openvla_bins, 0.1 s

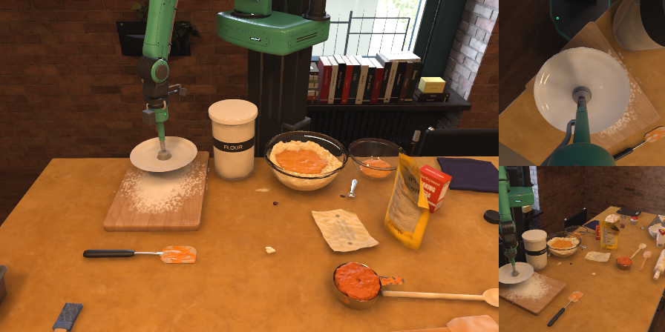R -258 -28 1129, -1 83 56, 81 33 -48, 0. Camera 687, 0 -83 -57

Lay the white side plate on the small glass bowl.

128 126 126 128 128 128 0
